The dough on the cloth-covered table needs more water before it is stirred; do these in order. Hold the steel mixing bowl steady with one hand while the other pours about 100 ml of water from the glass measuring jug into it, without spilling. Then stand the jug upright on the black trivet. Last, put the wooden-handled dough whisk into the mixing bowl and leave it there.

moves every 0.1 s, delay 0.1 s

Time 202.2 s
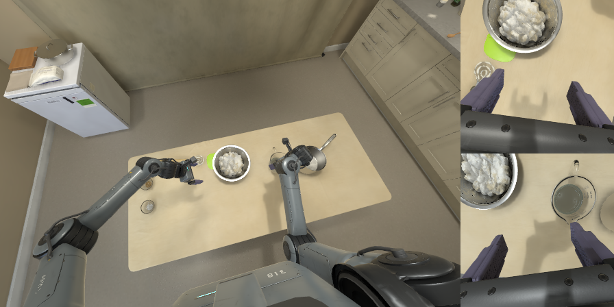C569 R566700311489598516589502545094e560651219 L457708299542590514535499406094e392618230

hold
B499496504
B498486514
B496472528
B494458540
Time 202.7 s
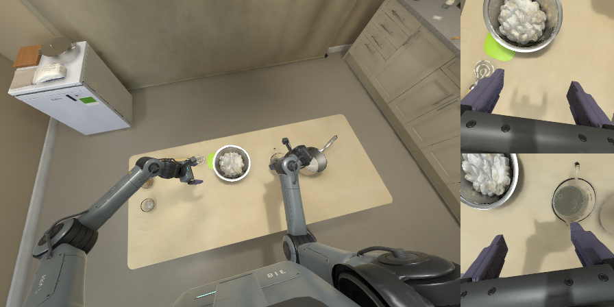C569 R566700311489598516589502545094e558651218 L456708299542590514535499406094e391618231

B493448550
B492443555
B492442557
B493444556
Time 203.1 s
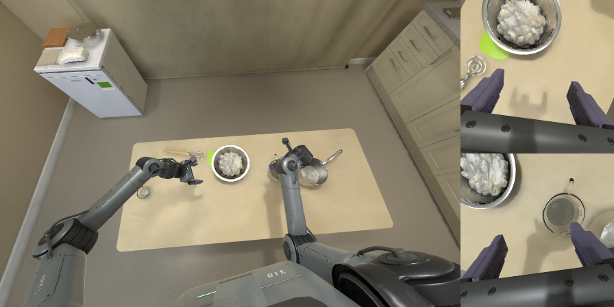C569 R566700311489598516589502545094e557651218 L457708299542590514535499406094e390618232

B494449550
B494458541
B495471529
B498485516
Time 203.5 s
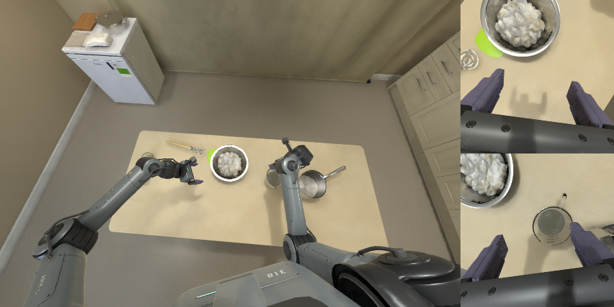C569 R567700311489598516589502545094e558651218 L457708299542590514535499406094e391618231

hold
hold
hold
hold
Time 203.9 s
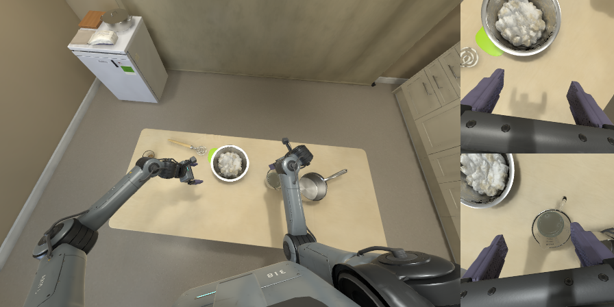C569 R566700311489598516589502545094e560651219 L457708299542590514535499406094e392618230

hold
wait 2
Re498500496
Re496500492
Re495499491
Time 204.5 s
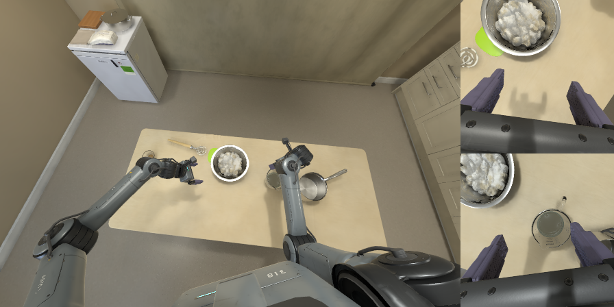C569 R566700311489598516589502545094e559651218 L457708299542590514535499406094e392618230

hold
Re494499493
hold
Re494499494
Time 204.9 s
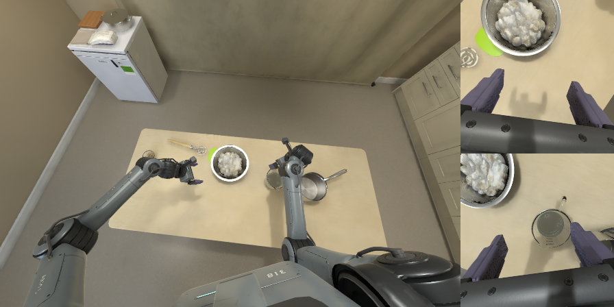C569 R566700311489598516589502545094e558651215 L457708299542590514535499406094e392618230

hold
Re494499496
R501500500500499500460 L500501501500499500464
R505502497500497499460 L500503503500497500500
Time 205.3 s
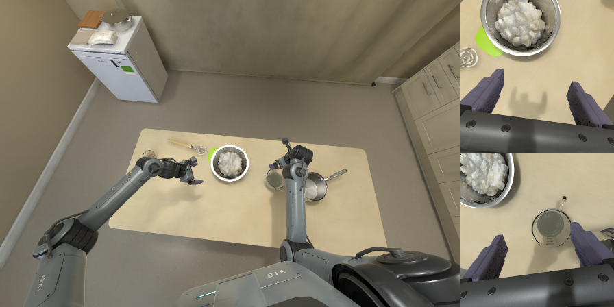C569 R566700311489598516589502545094e555651213 L457708299542590514535499406094e392618230

R509505495501494498460 L502506507499494499500
R515508492501490496500 L503509513499490499500
R520510490501487495461 L503512517498486499500
R525512488501485494500 L503514519498485498500
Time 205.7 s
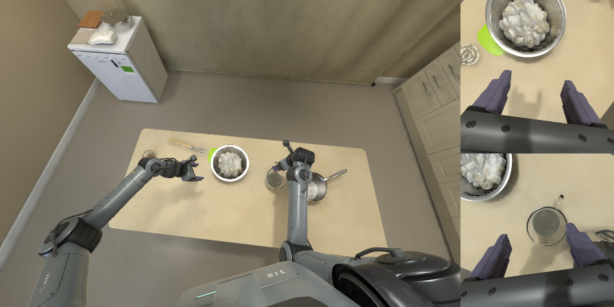C569 R570702309491598516585499553074e555650211 L457710302541589517543497410067e395619231

R525513487501484493500 L504515519498484498500
R525513487501484493500 L503516519498483499500
R525512488502484494500 L503516519498483499500
R525513487502484494500e507499491 L503515520499484498500
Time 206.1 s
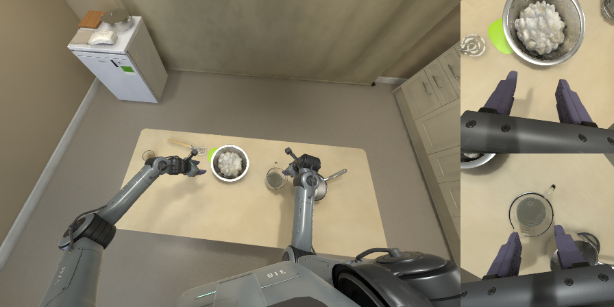C569 R581707303497599516569490571050e557650207 L459717310539589524564493423058e402624233

R525513487501484493500e512499490 L503515520499484499500
R526512487501484493500e511499491 L504516520498484499500
R524512488501484494500e510499491 L502515520498484498500
R525512488501484494500 L502515519498483498500
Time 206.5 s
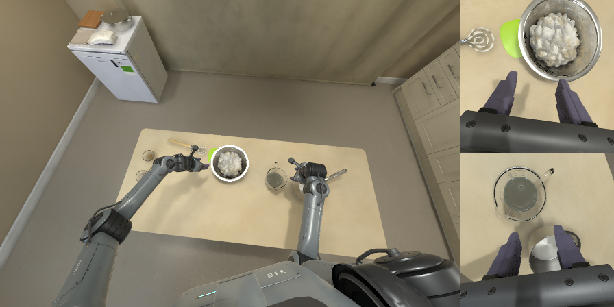C569 R592713297502598518548483586050e560650203 L460724319534589530580489441058e411627237

R525513487501484494500 L503516518498483499500
R525512488502484493500 L503515518498485499500
R525512488502484493500 L502512516499487499500
R524513488501484494500 L502508511499491499500
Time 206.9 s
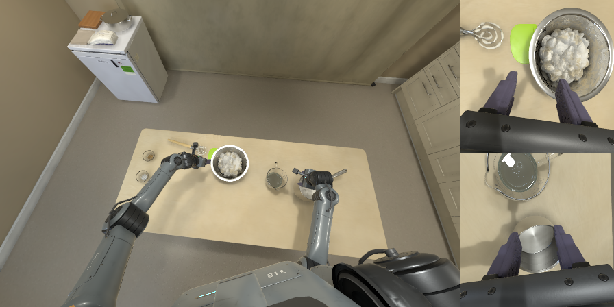C569 R603718292507597521524477595050e567649198 L461731328528589535592485463058e423629242

R525512488501484494500 L500505506499495500500
R525512488501484494500
R524512487501484494500e528493487
R524512488501484493500e529491487
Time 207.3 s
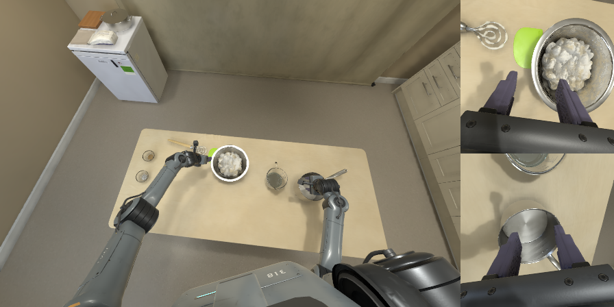C569 R613723287510596525500475597050e576647193 L462733331526590536595484472058e429629245

R525512488501484493500
R524512488502484494500
R524512487502484494500
R524512488501484494500
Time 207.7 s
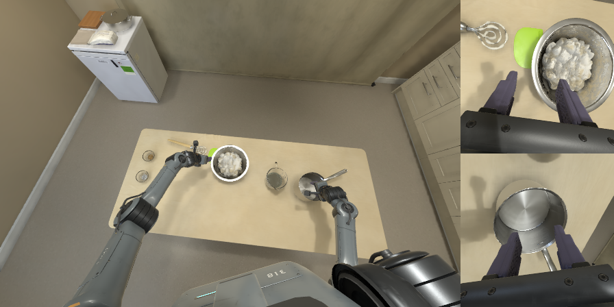C569 R625729281514594530471475592050e588643188 L462733331526590536595484472058e429629245

R524512489501484494500
R524512488501484493500
R524512487501484493500
R524512488501484494500
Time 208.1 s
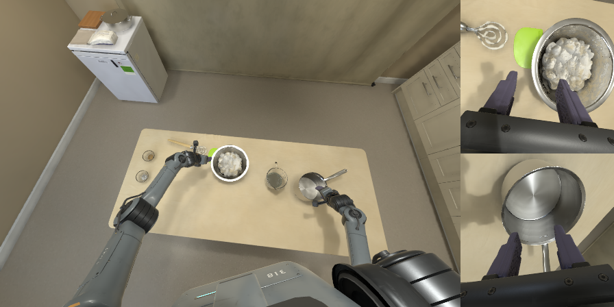C569 R636735276515592535447477582050e598639186 L462733331526590536595484472058e429629245

R524512489502484494500
R522511489501485494500
R518510490501487495500
R513506494501491496500
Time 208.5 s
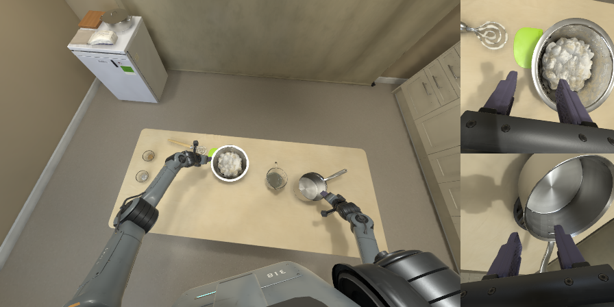C569 R646740271514590540427482566050e606635187 L462733331526590536595484472058e429629245

R508503496500495498500
R503502498
hold
hold
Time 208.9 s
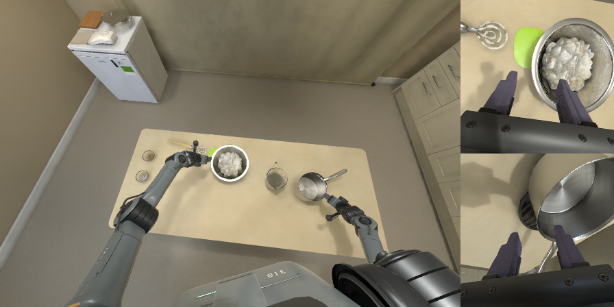C569 R650742269513590542420484558050e609634188 L462733331526590536595484472058e429629245

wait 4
R499500500
hold
hold
hold
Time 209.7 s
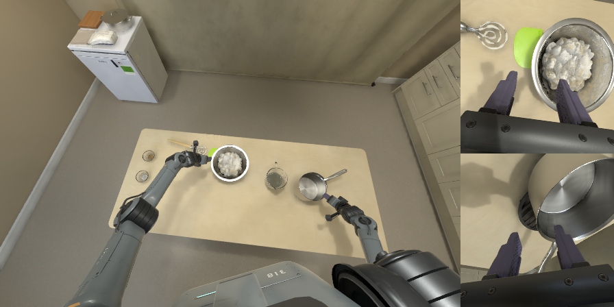C569 R650742269513590542420484558050e609634188 L462733331526590536595484472058e429629245

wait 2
Re502501497 Le496505496
hold
Re501504495 Le492507496
Re501505494 Le490508496
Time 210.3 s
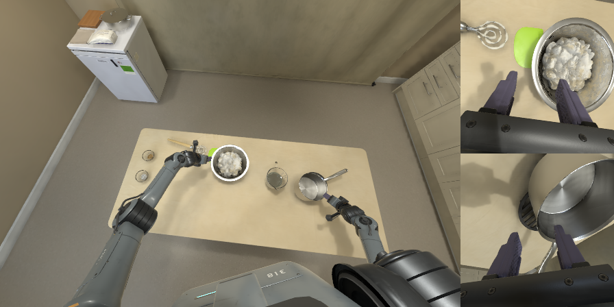C569 R650741269513590542420485558050e609633187 L462732331526590536595484472058e428629244

R500499500e501506493 L500500500e490510495
Re501506493 Le491510495
Re501507493 Le490511496
Re501508493 Le489512496
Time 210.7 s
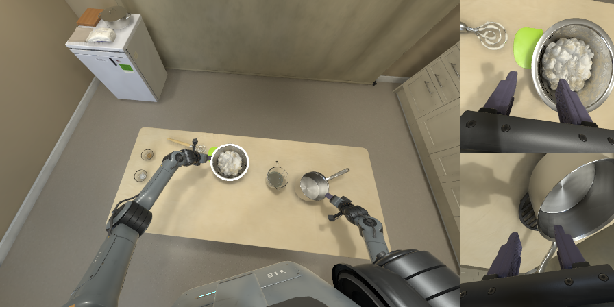C569 R650736269513590542420485558050e610631184 L462727331526590536595484472058e424629242

Re501509492 Le489513496
Re501510492 L500499500e489514496
Re502511491 Le489515496
Re502511491 Le489516497
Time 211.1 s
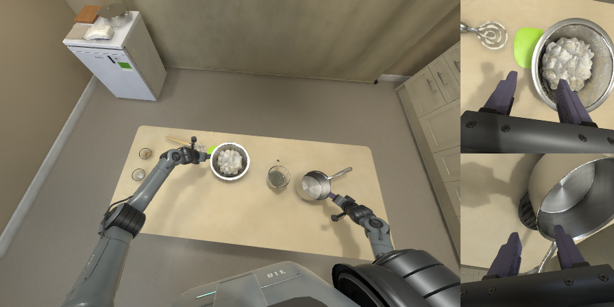C569 R650729269514590542420484558050e610628181 L462720331526590536595484472058e419628241

Re502512491 Le490516497
Re502512491 Le490516497
Re502513492 Le491517498
Re502513492 Le492517498
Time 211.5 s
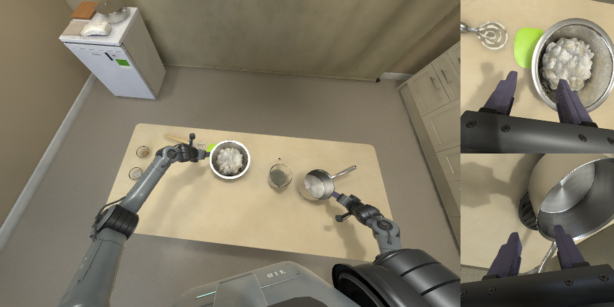C569 R650722269514590542420484559050e611626177 L462713331526590536595484472058e414627240

Re502513493 Le492516499
Re503512493 Le493516500
Re503513493 Le493516500
Re503513494 Le493517500
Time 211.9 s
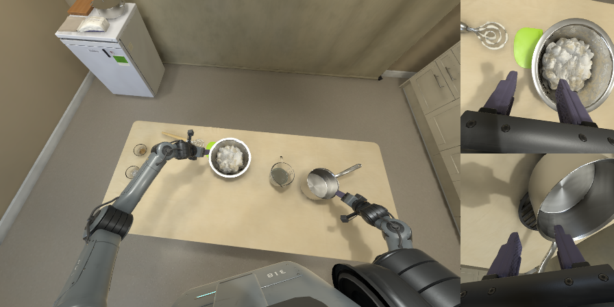C569 R650711269514590542420484558050e613622174 L462702331526590536595484472058e411625239

Re503513494 Le494517501
Re503513495 L500499500500500500500e495516501
Re503513495 L500500500e495515501
Re504513496 Le496515502
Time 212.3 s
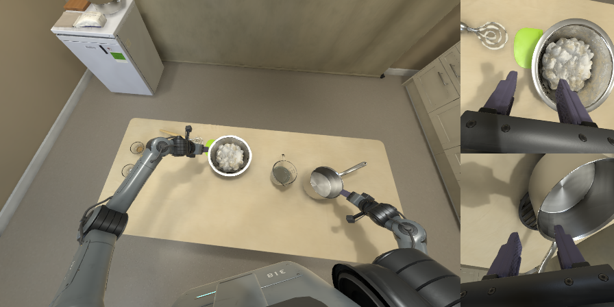C569 R650702269514590542420484558050e614618171 L462693331525590537595484472058e409623239

Re504513496 Le496516503
Re505513496 Le497516503
Re505513497 Le497515504
Re505512497 Le497515504
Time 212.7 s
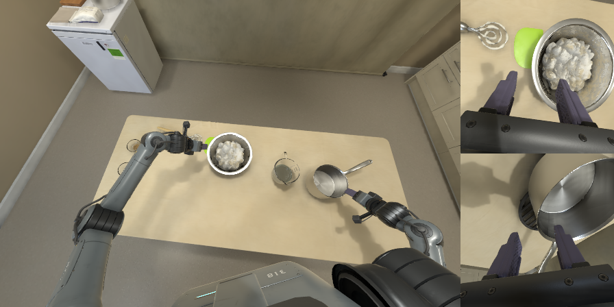C569 R650693269513590542420484558050e616615170 L462684331525590537595484472058e407620240

Re505512497 Le498515504
Re505512498 Le498514504
Re505512498 Le498513505
Re505512498 Le498514505
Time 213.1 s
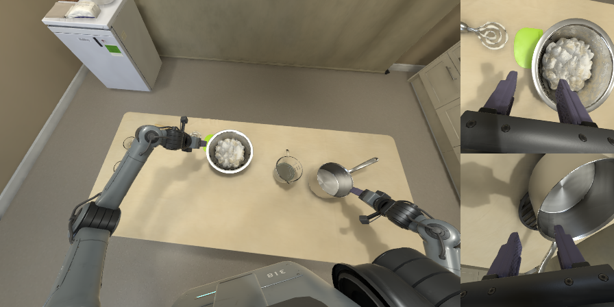C569 R650684269514590542420484559050e618612168 L462675331526589537595484472058e406618242

Re505510498 L500501500e499513505
R500501500e505508499 Le499510504
Re504507499 Le499508503
Re503506499 Le499507503
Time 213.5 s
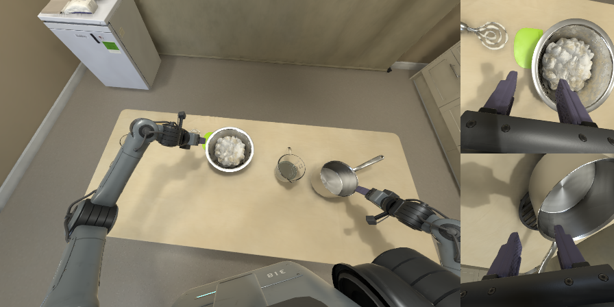C569 R650677269513590542420485558050e620609168 L462668331526589537595484472058e405616244

Re502505499 Le500506503
L501501500
Re501503500 Le500504501
hold
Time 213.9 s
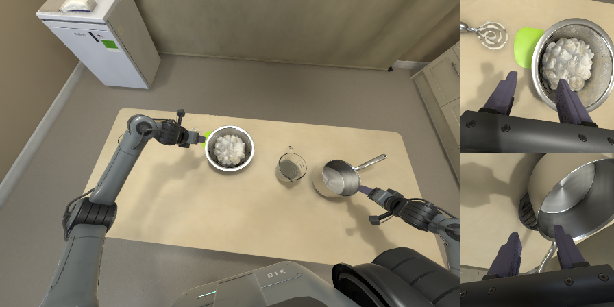C569 R650673269513590542420484558050e621608168 L462665331526590536595484472058e405615245

Re501503499 Le499503501
hold
hold
hold
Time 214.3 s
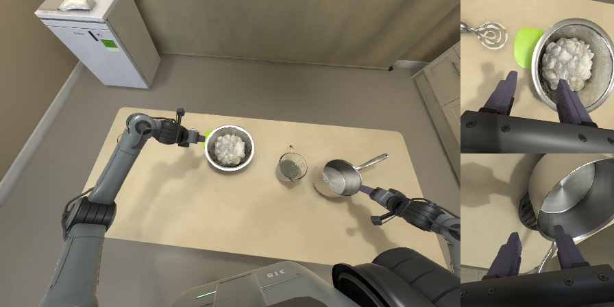C569 R650672269513590542420484558050e622607168 L462663331526590537595484472058e405615245

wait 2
Re492513502
Re484526506
Re481531509
Re482530511
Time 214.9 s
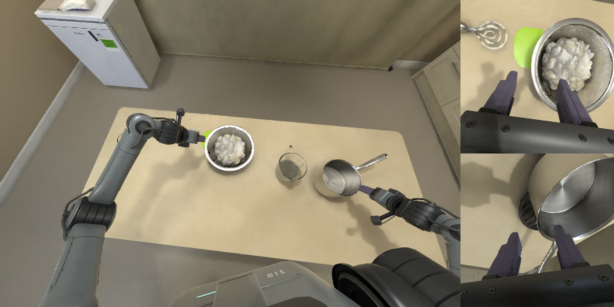C569 R650672269513590542420484558050e618613169 L462663331526590536595484472058e405615245

Re483528514
Re482527516
Re486521514
hold
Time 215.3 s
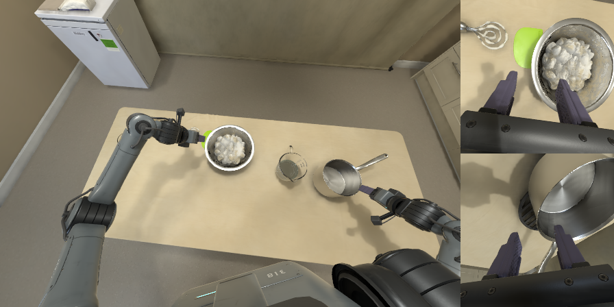C569 R650672269513590542420484558050e610625175 L462663331526590536595484472058e405615246

hold
hold
hold
hold
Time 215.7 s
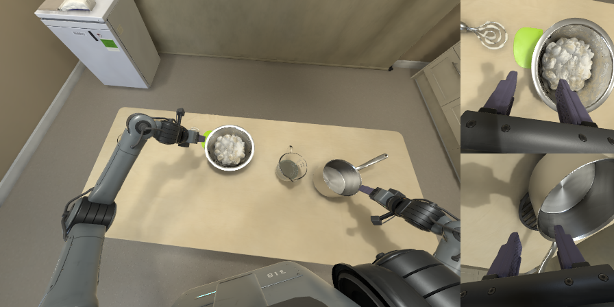C569 R650672269513590542420484558050e609628177 L462663331526590536595484472058e405615246

R500506504e502498498
R501513507e506493496
R502520511e509491496
R504525514e507497502
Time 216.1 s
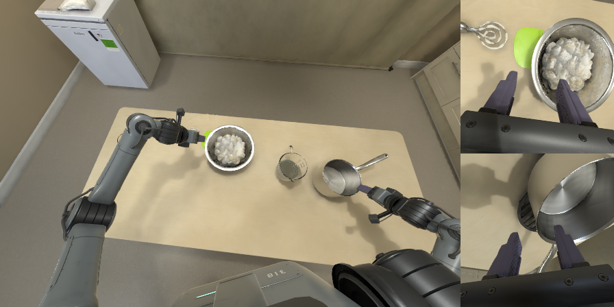C569 R650674270513590542420484558050e610626176 L462663331525590536595484472058e405615246

R504528515e501506508
R503528515e497510511
R502522512e497508509
R502514509
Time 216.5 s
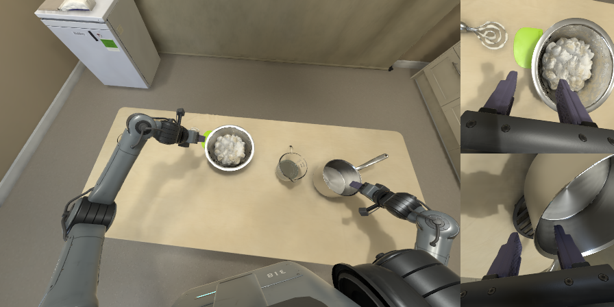C569 R652687277513590542420484558050e612627179 L462663331525590536595484472058e405615246

R501507504
hold
hold
R500500500501500499460
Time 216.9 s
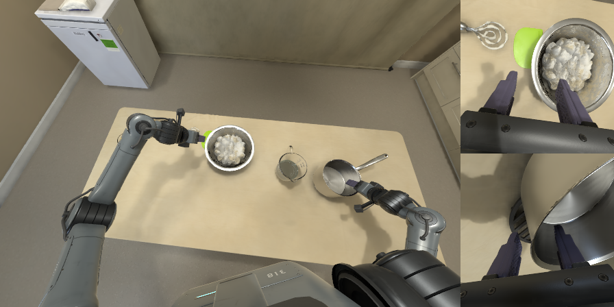C569 R652691279513590542420484558050e612629181 L462663331525590536595484472058e405615245

R501500500501500499460
R500500500500500500460
hold
R500500500500500500460
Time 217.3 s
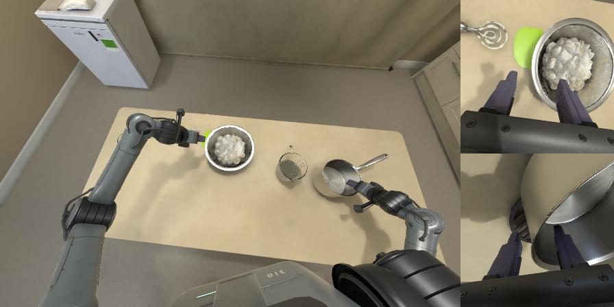C569 R652691279514589543420485558042e611629181 L462663331525590536595484472058e405615246

R500500500500500500473
hold
hold
hold
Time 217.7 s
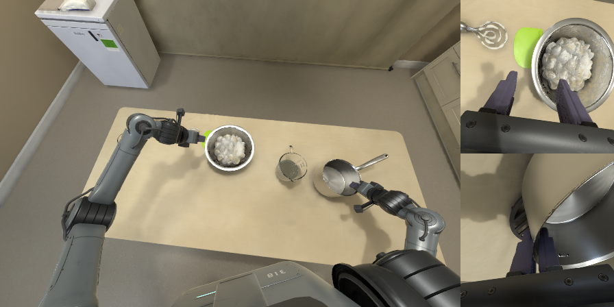C569 R652691279514589543420485558011e611629181 L462663331525590536595484472058e405615246

hold
hold
hold
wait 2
R499496501500498501500
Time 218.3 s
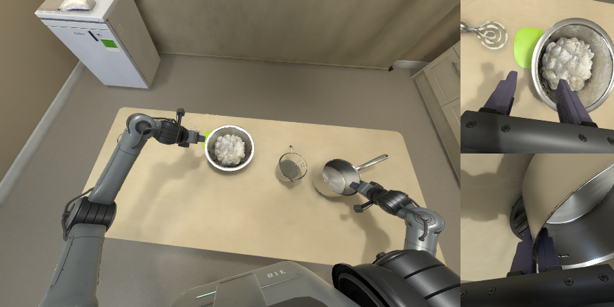C569 R652691279515589542420486558010e611629181 L462663331526590536595484472058e405615246

R498492503500495501500
R498491506501490501500
R498492509502486501500
R497494509501484501500
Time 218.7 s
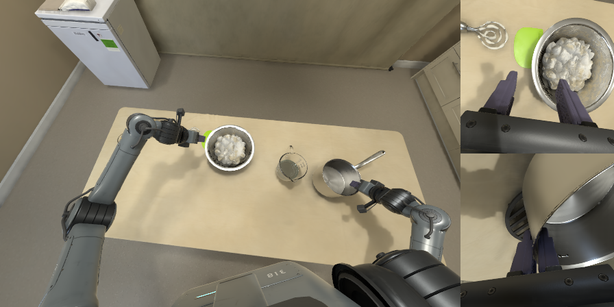C569 R651689280509590543414486549010e614627182 L462663331525590536595484472058e405615246

R496496508501484501500
R498500506502487501500
R498503504502491501500
R499505503501494502500
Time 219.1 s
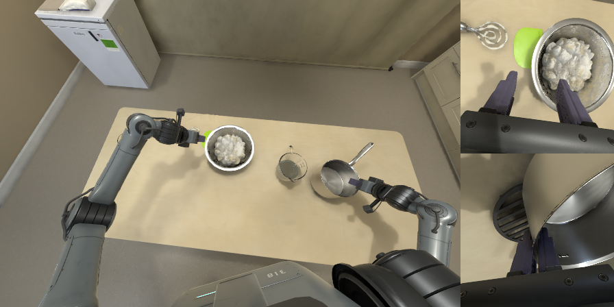C569 R650689283500590545405485529010e620624185 L462663331525590536595484472058e405615245

R499506503500496501540
R500503502
hold
hold
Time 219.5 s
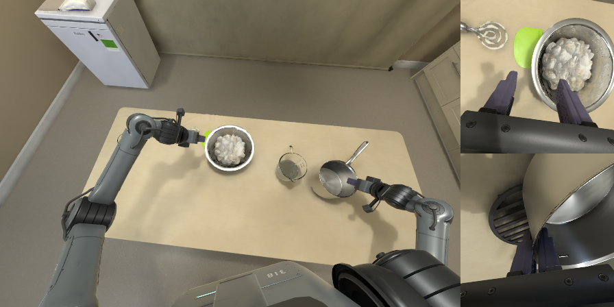C569 R650691284498590544404486524010e621624187 L462663331525590536595484472058e405615245

hold
hold
hold
hold
